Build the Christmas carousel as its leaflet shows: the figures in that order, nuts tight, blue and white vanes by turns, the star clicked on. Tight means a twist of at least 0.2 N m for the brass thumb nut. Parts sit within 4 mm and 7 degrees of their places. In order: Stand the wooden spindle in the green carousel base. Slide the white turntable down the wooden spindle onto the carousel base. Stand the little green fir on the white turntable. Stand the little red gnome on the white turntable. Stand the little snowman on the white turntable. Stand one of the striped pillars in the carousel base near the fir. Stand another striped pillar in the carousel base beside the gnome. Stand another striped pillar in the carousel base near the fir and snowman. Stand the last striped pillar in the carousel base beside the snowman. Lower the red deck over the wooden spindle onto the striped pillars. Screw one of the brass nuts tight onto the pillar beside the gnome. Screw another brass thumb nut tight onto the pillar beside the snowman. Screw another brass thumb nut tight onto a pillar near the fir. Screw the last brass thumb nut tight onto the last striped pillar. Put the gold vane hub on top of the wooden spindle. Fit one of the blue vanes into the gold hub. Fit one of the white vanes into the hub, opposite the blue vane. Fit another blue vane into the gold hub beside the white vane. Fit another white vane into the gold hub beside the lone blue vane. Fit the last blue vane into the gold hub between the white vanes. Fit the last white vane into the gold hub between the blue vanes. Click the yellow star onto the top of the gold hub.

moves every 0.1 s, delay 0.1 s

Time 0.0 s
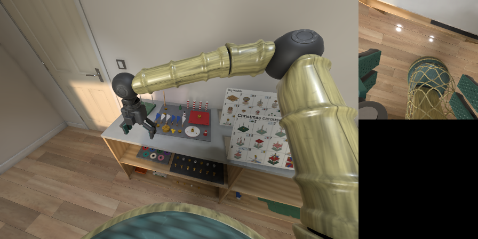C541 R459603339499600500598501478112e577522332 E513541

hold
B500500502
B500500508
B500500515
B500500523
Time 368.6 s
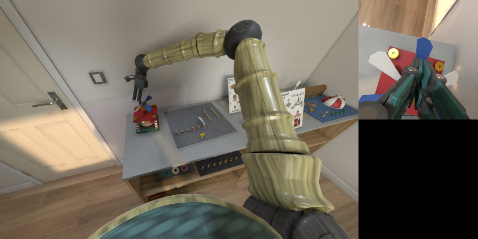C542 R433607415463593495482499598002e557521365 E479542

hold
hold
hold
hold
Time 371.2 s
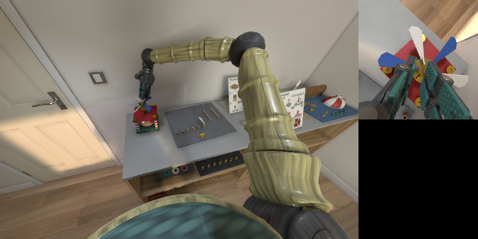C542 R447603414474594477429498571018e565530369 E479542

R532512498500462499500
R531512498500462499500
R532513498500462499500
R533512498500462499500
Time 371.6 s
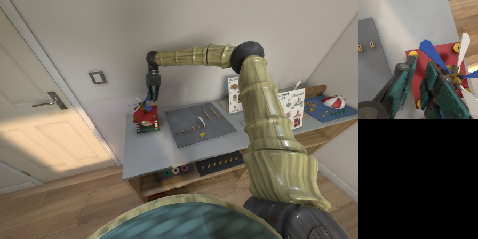C542 R462608413491594467402497520018e569537371 E479542

R532512498500462499500
R532512498500461499500
R532512499500461499500
R532512499500462499500e513506500
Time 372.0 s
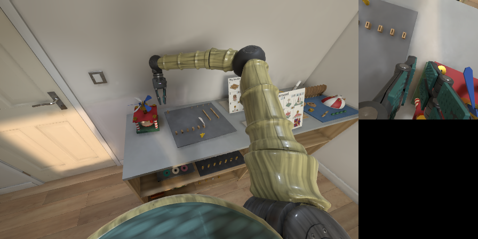C542 R476613413510594468407498464018e572540371 E479542

R532512499500462499500e516506499
R532512499500462499500
R532511499500462499500
R531511499500462499500
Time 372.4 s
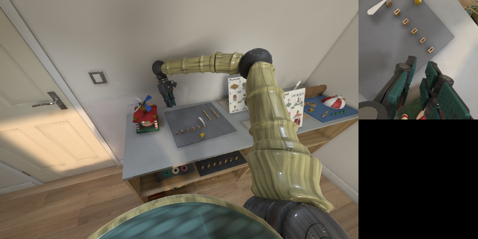C542 R490619413526594480442499419018e580542371 E479542

R531511499500462499500
R532512499500463500500
R531512499500463500500
R531511500500462500500e538507488
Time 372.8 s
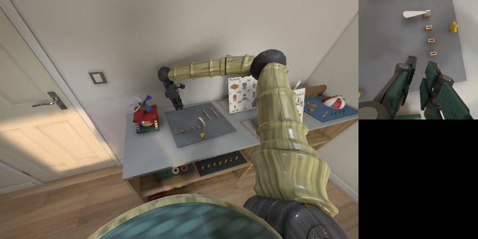C542 R506625413533594501503500400018e596543366 E479542

R530510500500462500500e540509486
R531511499500463500500e542509483
R531512499500463499500e544511481
R530512499500463500500
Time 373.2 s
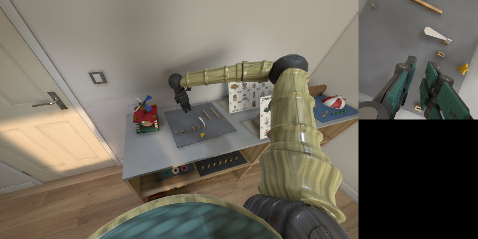C542 R518629413529594518551500414018e610546361 E479542

R530512499499463500500
R531512499499462500500
R530512498500462500500
R530513498500463500500
